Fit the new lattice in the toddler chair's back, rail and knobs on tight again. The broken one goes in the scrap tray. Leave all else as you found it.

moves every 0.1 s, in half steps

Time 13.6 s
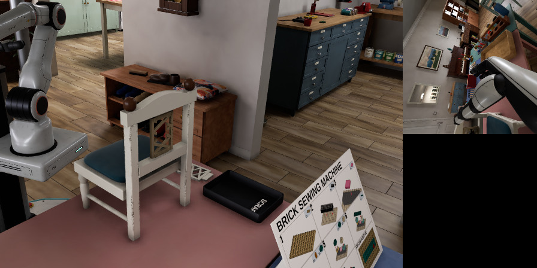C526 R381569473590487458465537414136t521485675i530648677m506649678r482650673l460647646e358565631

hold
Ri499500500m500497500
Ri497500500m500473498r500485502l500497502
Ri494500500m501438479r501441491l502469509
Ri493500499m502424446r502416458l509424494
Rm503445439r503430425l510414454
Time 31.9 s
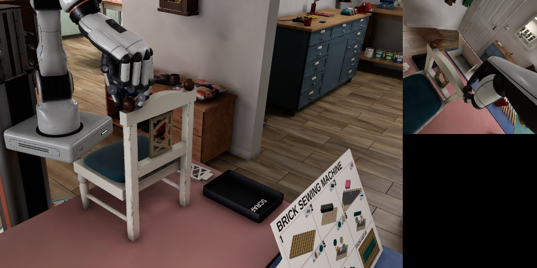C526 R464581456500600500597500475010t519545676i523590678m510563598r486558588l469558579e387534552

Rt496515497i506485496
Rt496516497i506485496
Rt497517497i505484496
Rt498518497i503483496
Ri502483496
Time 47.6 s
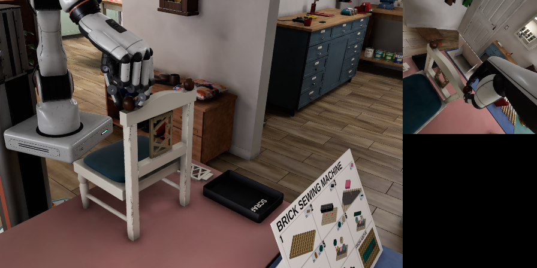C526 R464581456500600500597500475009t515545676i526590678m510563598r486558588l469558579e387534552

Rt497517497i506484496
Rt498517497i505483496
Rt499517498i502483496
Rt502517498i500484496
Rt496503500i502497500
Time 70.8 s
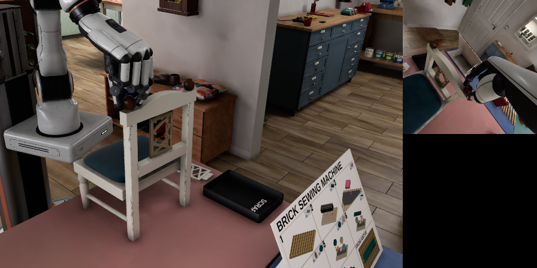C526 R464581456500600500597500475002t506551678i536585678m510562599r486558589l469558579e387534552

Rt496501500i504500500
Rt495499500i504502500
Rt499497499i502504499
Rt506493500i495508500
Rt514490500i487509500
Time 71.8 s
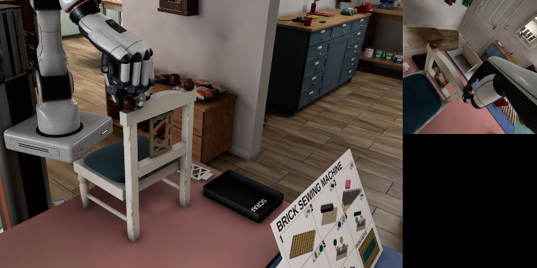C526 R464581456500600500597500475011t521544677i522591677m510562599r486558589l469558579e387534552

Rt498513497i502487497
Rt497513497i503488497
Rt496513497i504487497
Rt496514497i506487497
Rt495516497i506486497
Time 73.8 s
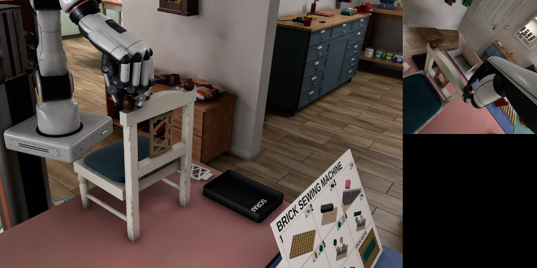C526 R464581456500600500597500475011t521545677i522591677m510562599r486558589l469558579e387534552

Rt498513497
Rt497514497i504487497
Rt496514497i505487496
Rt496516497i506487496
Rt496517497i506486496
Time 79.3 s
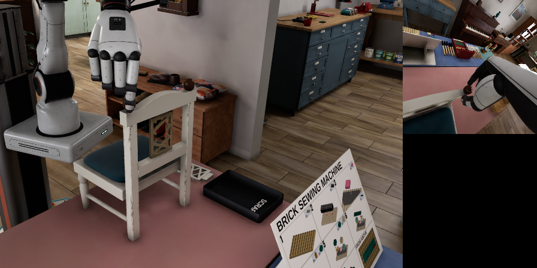C526 R464581456501600500511500401021t521536676i522597678m509562605r486557594l470555584e387530566

R500496500499540501500t500505500i499495500
R500498500499514501500i500495500
Rt500504500i500494500
Rt500504500i501494500
Rt500501499i501498499
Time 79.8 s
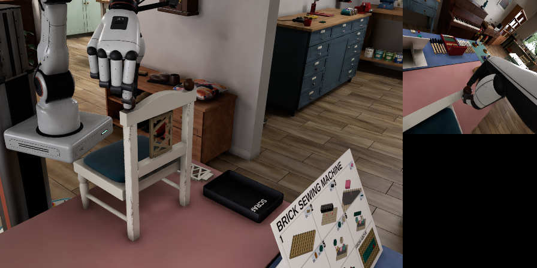C526 R464581455500600500499500400013t521541676i522590678m509562605r486557594l470555584e389531565

Rt500506499i501494498m500500498r500500498l500500499
Rt501511497i501489496m500500495r500500496l501500496
Rt501514496i501487496r500500496l501501496
R499496501t501515496i501486496m500500495r500500496l501501496
R499492501m500500496r500500496l501501496
R499490501m500500496r500500496
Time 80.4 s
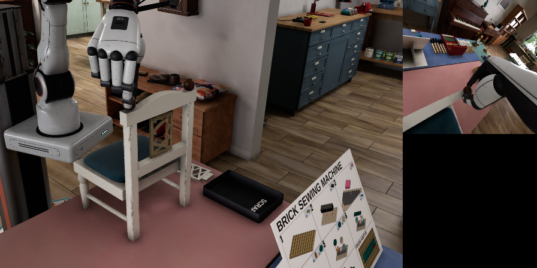C526 R464581455500600500499500400011t521543676i522588678m509562598r486557587l470557578e390531565

R499488501500496500500i502487496m500500496r500501496l500501497
R499488501500480500500t502514496m500500496r500501496l500501497
R497490503500460500500m500500496r499501496l500501497
R497492503500446500500m500500496r499501496l500501497
R497492503499438499500m500501496
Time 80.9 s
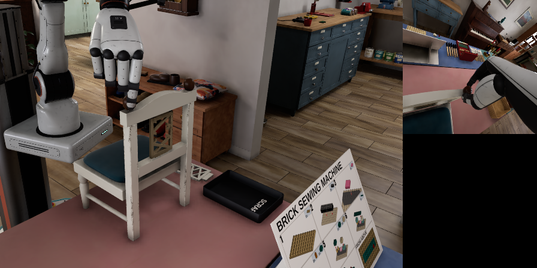C526 R465580456499600500531501405011t522543676i522589678m509563592r486558581l469558573e387530566

R497492503499436499500m500501497r500502498l500501499
R496492501499436499500
R499498501501436499500
R499502501501436499500r499502499
R499500501501434499500
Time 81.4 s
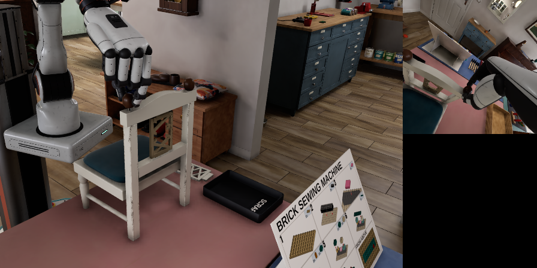C526 R464579456499600499580500440011t522543676i522589678m509564589r486560580l469559573e385531562

R499500501501434499500
R497498500501434499500
R497496500503456500500
R499494501
Rt499513496i502486496
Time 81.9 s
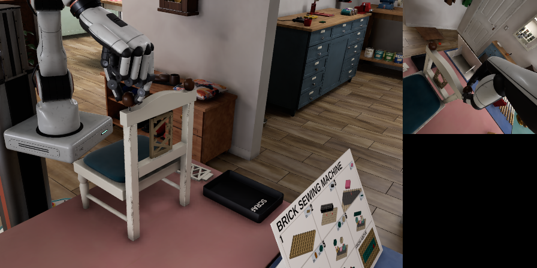C526 R464578455500600499597500475011t522543676i522589678m509564589r485561580l469559573e388535551

R498498504501500499500
hold
hold
hold
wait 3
R498480504
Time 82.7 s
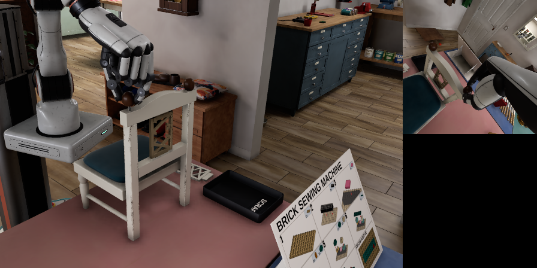C526 R464578456500600500597500475011t521543676i522589678m509564589r485561580l469559573e388535551

R495464510
R486466526500502500500
R476484544499504499500
R463506564497508497500
R454526575499510496500
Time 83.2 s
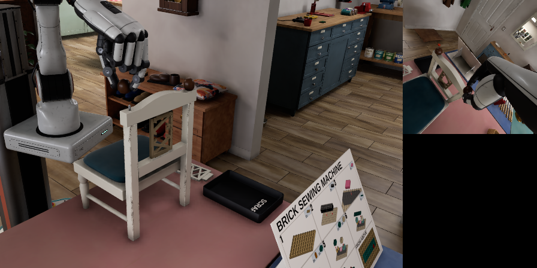C526 R461572462501600499596499473011t521543676i522589678m509564589r485561580l469559573e383531562

R454548577500510497500t502514497
R456570573500512497500
R456586570500512497500
R459592568501514499500
R463596566500514500500
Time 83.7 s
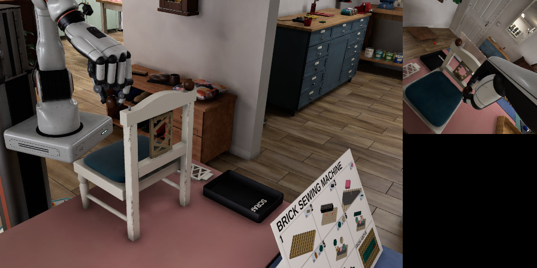C526 R448592484505600498592494460011t521543676i522589678m509564589r485561580l469559573e371528589

R469600564499512499500
R474596557499512499500
R477588549500510500500
R484578533500506500500
R491572517
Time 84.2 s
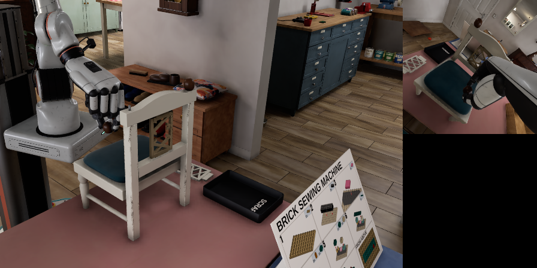C526 R441618498506600495587492451011t521543676i522589678m509564589r485561580l469559573e364531604

R497562506501502501500
R499550501
R500538500
R500526500t501513497i502487497
R500516500t501506499i501494499
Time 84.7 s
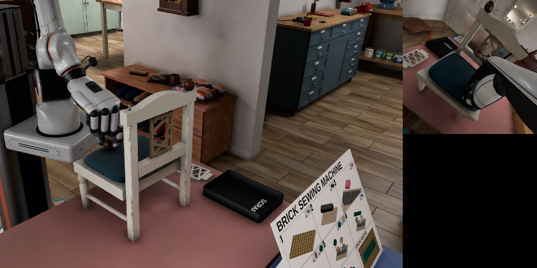C526 R440631499506600496587493450011t521543676i522589678m509564589r485561580l469559573e365530600

Rt500499500i500500499
Ri500501500
Rt500498500i500501500
Rt500498500i500502500
Rt500497500i500503500
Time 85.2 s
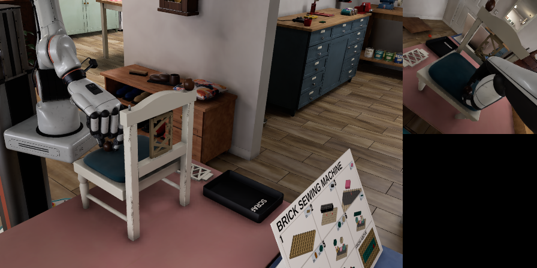C526 R440631499506600496587493450015t521540676i522591678m509564589r485561580l469559573e366530600

Rt500494500i500507500m500500503r500497504l500500503
Rm500498510r500497509l500499505
Rm500499508r500500507l502496506
Rm500501507r500499504l501497507
Rm500502505r500500503l500500504
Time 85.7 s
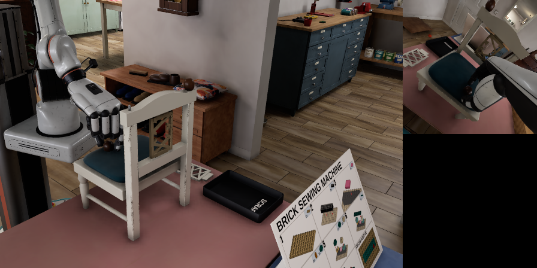C526 R440631499506600496587493450024t521535676i522598678m509562598r486559588l470556579e365530600

R500500497m500500503r500500503l500501504
Rm500500503r500500503l501500503
Rm500500503r500500503l501499503
Ri499500500l501499501
Rm499499502r500499502
R500494500m499499502
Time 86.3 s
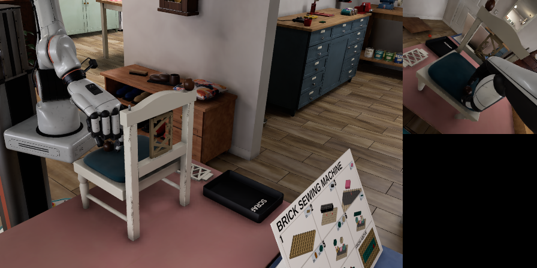C526 R440631498506600496587493450025t521535676i521599678m509563604r486558593l470556584e366530600

R500476500
R503454500
R513432502
R528416504
R548406505501502501500
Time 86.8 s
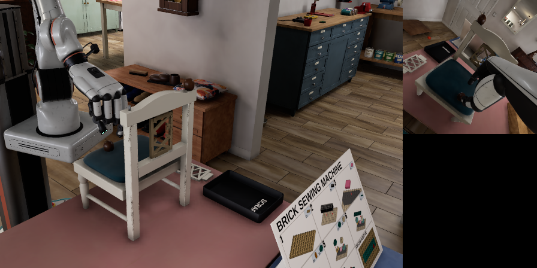C526 R442620498506600496586493450024t521535676i521599678m509562606r486557594l470555584e363531603

R561402504501506501500
R566398504500508500500
R566398504499510499500
R566400507499514496500
R568400506499516493500
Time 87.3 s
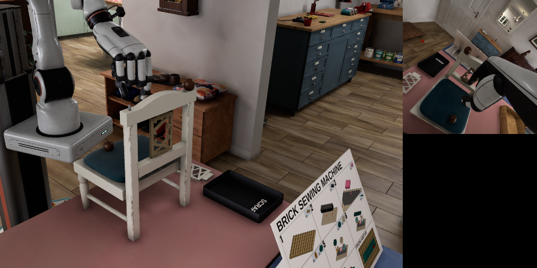C526 R461590500505600495582493443024t521535676i521599678m509562606r486557594l470555584e361530597

R571410503502520496500
R575422499504524499500
R584438494507530502500
R590452488508536503500
R588472487507542505500
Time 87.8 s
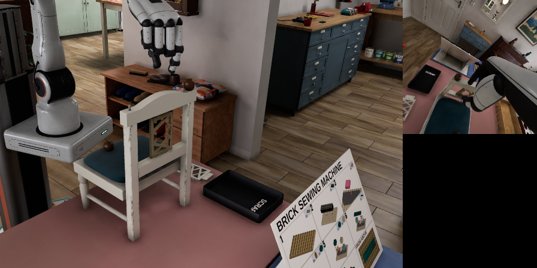C526 R483570499503600498564497423024t521535676i521599678m509562606r486557594l470555584e374528582

R581484485504542504500
R563494488503534503500i501500500
R540500490500526500500
R517500495499514499500
R503500500i499500500
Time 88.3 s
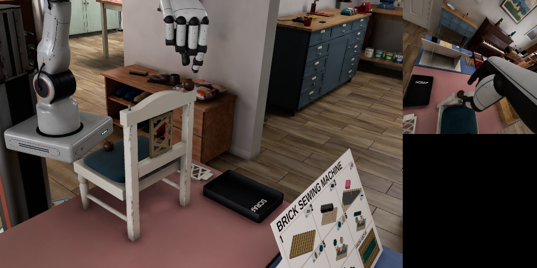C526 R498568496500600500539500408024t521535676i522599678m508562606r486557594l470555584e391530573

hold
hold
hold
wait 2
R496498501
hold
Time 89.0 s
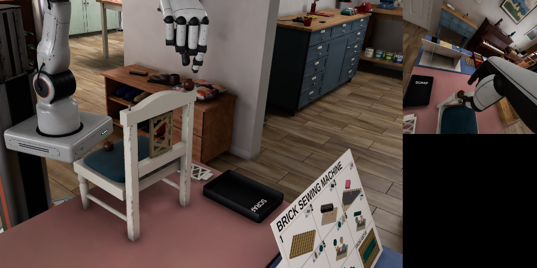C526 R498568496500600500539500408024t521535676i522599678m508562606r486557594l470555584e391530573

hold
R497500500501500501500
hold
hold
R497506500
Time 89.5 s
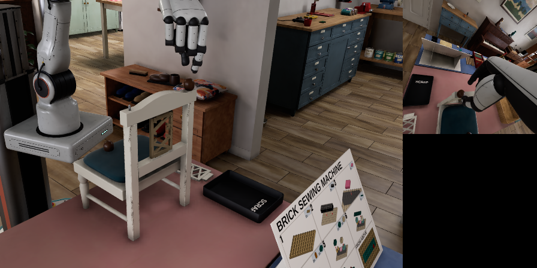C526 R497568496499600500539500408024t521535676i522599678m508562606r486557594l470555584e391530573

R496520501
R496530501
R496532501
R496530501
R497528503
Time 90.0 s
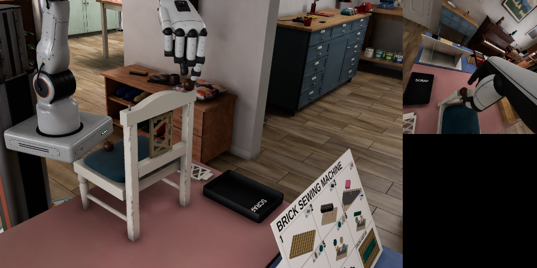C526 R497576496499600500539501408024t521535676i522599678m508562606r486557594l470555584e389530574

R499524501t500506500i499494500
R499520501t500511500i500488500
R497514500t500504499i500495499m500500499
Rt501512497i502488496m500500496r500501497l500501497
Rt502518495i503481494m500499495r500500496l501500496
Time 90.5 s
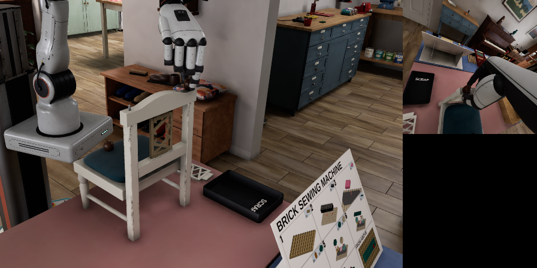C526 R497581496500600500539500408012t521543676i522591677m509562604r486557593l470556584e388529574

Rt502523494i503477493m500500495r500500496l501501496
Rt502521494m500500495r500500496l501501496
Rm500500496r500501496
Rm500500496r500501496l500501497
R499498501500492500500m500500496r500501496l500501497
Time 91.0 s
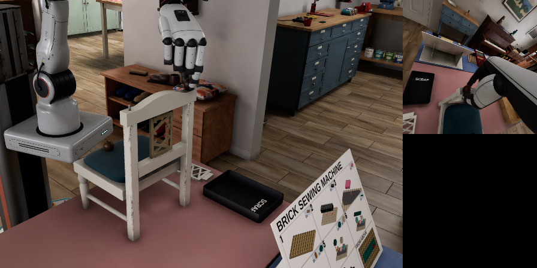C526 R497581497500600500539500408009t521545676i522590677m509562597r486558586l470557578e388529574

R499498501500482500500i504478493m500500496r500501496l500501497
R499498501500464500500m500500496r500501496l500501497
R499500501500448500500m500501496l500501497
R497500500499438499500m500501497r499502498
R497500500500436497500
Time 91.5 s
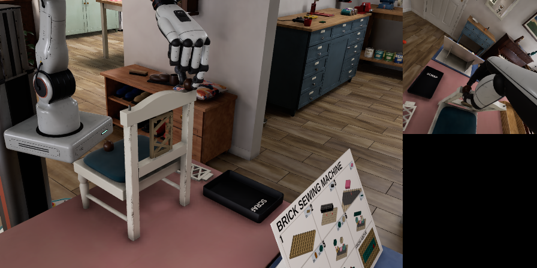C526 R497581496499600500571501430010t521545676i523590677m509563590r486559581l469559573e385529574

R497500500501438499500m500501499r499502498
R499500501501438499500
R497500503501438499500
R497500503501436499500
R499500501501438501500
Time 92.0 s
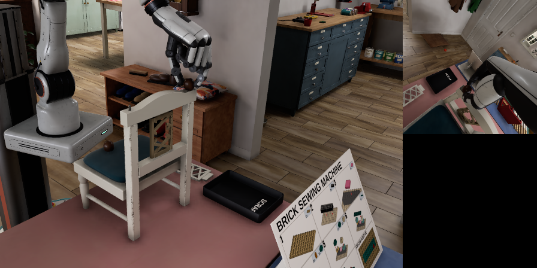C526 R497581496500600499597500476010t521545676i523590678m509564589r485561579l469559572e388530568

R497500500503452500500
R496500501503466500500
hold
R497500503501496501500
hold
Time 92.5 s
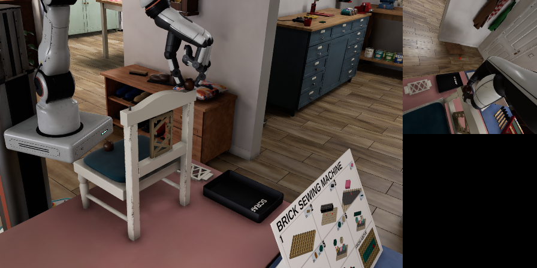C526 R497581496500600500600500509010t521545676i523590678m509564589r485561579l469559572e393532562

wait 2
Rt501505498i501495498m500500502r500499501l500500501
Rt500496500i500504500m500500503r500499503l500499502
Rt500495500i500504500m500499504r500499504l501499503
Rt501496500m500499504l501499503
Ri499501500r500500503l501500503
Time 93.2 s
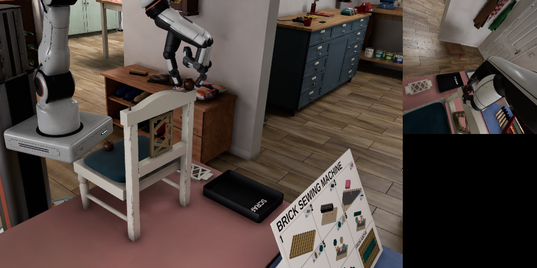C526 R497581497500600500600500509016t521541676i523594678m509563593r486559583l469558575e393532562

Rt502500500m500500503
Rt502501500i499499500r500500502l501500502
Rt501506499i500495499
Rt501512498i501488498m500501502r500499501
Rt500515497i502485497l500500501
Rt497512498i502486497r500500501
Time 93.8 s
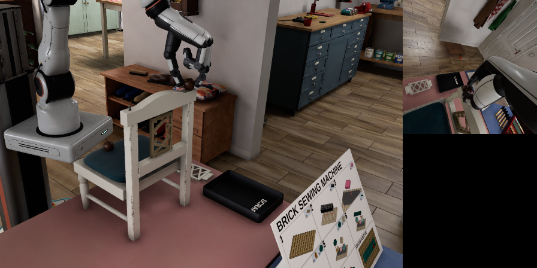C526 R497581497500600500600500509011t524545675i522591677m509563597r486559586l469558578e393532562

Rr500500501
Rt495512497i504486496m500500501
Rt494513497i506485496
Rt493515497i507484496
Rt494516497i506484496l501500501
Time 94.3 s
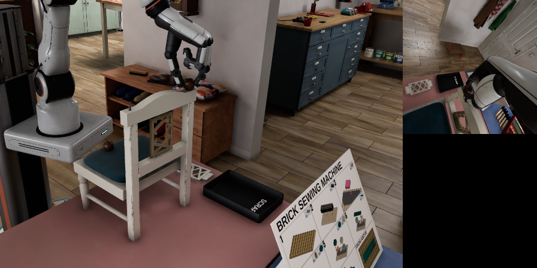C526 R497581497499600500600501509010t517546676i527590678m509563598r486559587l469558579e393532562

Rt496517497i505483496
Rt499518497i503483496r500500501
Rt501517497i501484496
Rt496503500i503497500m500500501
Rt495500500i504501500
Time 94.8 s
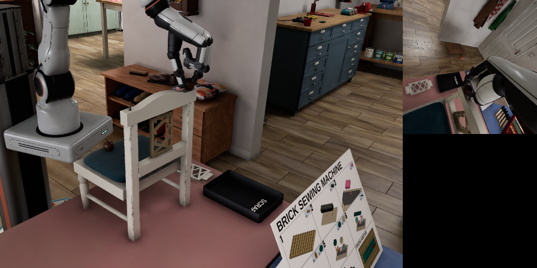C526 R497581497500600500600500509000t504552676i540583678m509563599r486559588l469558580e393532562

Rt496498500i503502500
Rt502495500i498506500
Rt510491500i490509500
Rt518490500i483509500
Rt518493500i483506500
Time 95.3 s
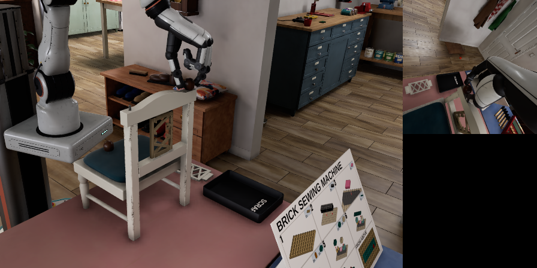C526 R497581497499600500600501509012t512544676i532592678m509563599r486559588l469558580e393532562

Rt512500499i490499499
Rt505508498i497491498
Rt501514497i501486497
Rt498513497i502485497
Rt497512497
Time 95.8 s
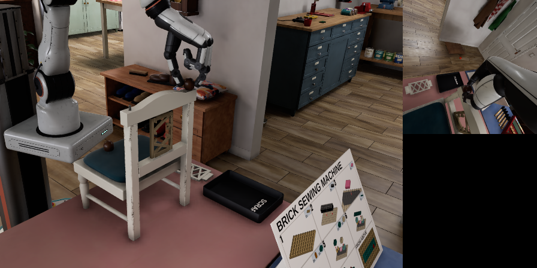C526 R497581497500600500600500509011t523545675i522591677m509563599r486559588l469558580e393532562

Rt496512498i504486497
Rt495513497i505486496
Rt494514497i506485496
Rt494516497i506484496
Rt496517497i506483496
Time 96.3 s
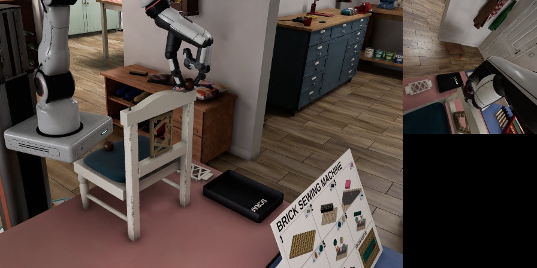C526 R497581497500600500600500509008t514546676i530589678m509563599r486559588l469558580e393532562

Rt497518497i504483496
Rt500517497i502483496
Rt496504500i503495500
Rt496501500i504499500
Rt496499500i504501499
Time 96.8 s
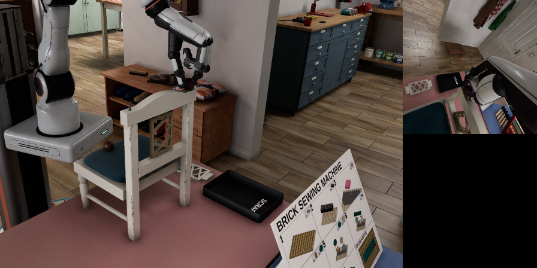C526 R497580497500600500600500509000t504552676i539583678m509563599r486559588l469558580e393532562

Rt499497500i501504499
Rt506492500i493508500
Rt515490500i485510500
Rt519491500i481507500
Rt515497500i487502500
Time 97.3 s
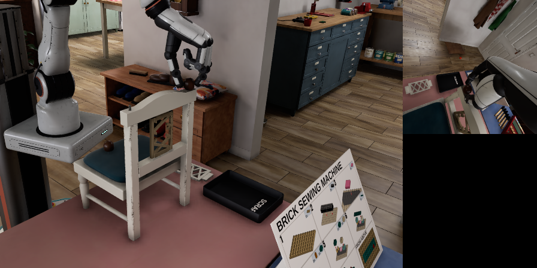C526 R497581496499600500600501509015t516542676i527594678m509563599r486559588l469558580e393532562

Rt508505499i495494499
Rt503512498i501487498
Rt501514497i502485497
Rt497512497i502486497
Rt496512497i503486497
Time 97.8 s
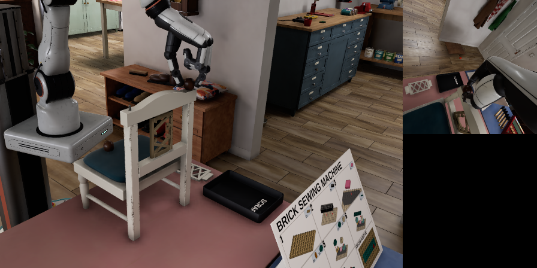C526 R497581497500600500600500509010t523545676i522591678m509563599r486559588l469558580e393532562

Rt495513497i504486496
Rt495514497i506485496
Rt495515497i507485496
Rt495517497i506484496
Rt497517497i504483496
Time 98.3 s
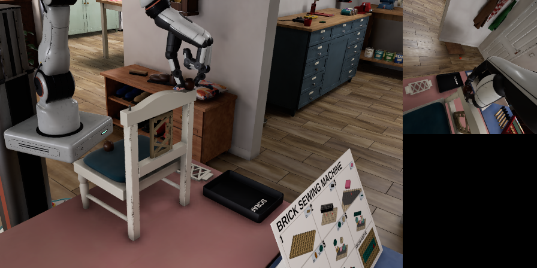C526 R497581497500600500600500509008t513547676i531589678m509563599r486559588l469558580e393532562

Rt499517497i502483496
Rt501517498i500484496
Rt496503500i503498500
Rt495499500i504501500
Rt497497499i503503499
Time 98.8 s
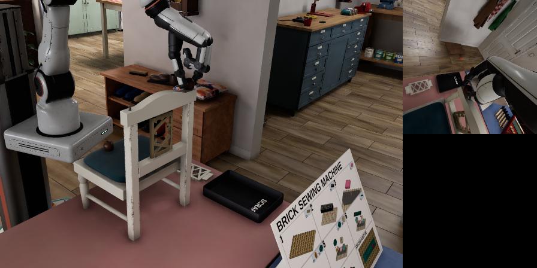C526 R497581497500600500600500509000t503552676i541583678m509563599r486559588l469558580e393532562

Rt503493499i497506499
Rt512490500i488509500
Rt518491500i482509500
Rt517495500i484504500
Rt510502499i492497499
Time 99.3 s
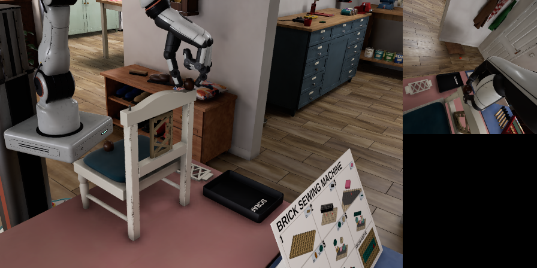C526 R497581497499600500600501509016t519542676i524594678m509563599r486559588l469558580e393532562

Rt504510498i498490498
Rt501514497i501486497
Rt498513497i502486497
Rt497512497i503486497
Rt496512497i504486497
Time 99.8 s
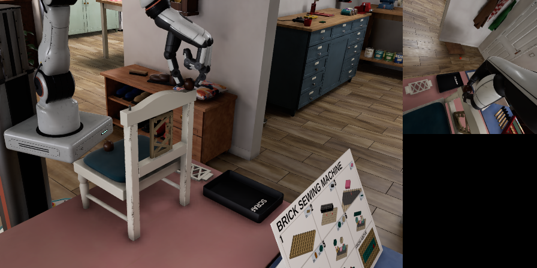C526 R497581497500600500600500509011t522545675i522591678m509563599r486559588l469558580e393532562

Rt495513497i505485496
Rt494515497i506485496
Rt495516497i507484496
Rt496517497i505483496
R499500499t498517498i503483496
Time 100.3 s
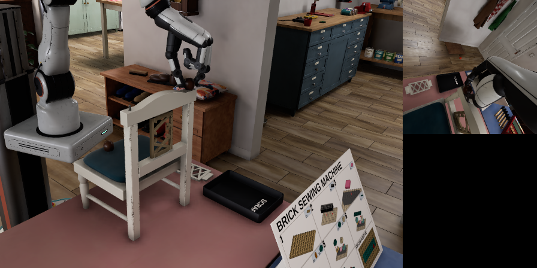C526 R497581497500600500600500509005t510548675i534587678m509563599r486559588l469558580e393532562

Rt501517498i501484496
Rt496504500i503496500
Rt495501500i504500500
Rt496499500i504501500
Rt501495499i500504499
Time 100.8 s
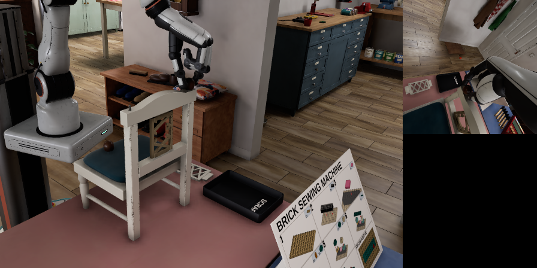C526 R497581496499600500600501509000t501552676i542584678m509563599r486559588l469558580e393532562

Rt509491500i492508500
Rt517490500i484510500
Rt518492500i482507500
Rt512499499i488500499
Rt506507499i496492499
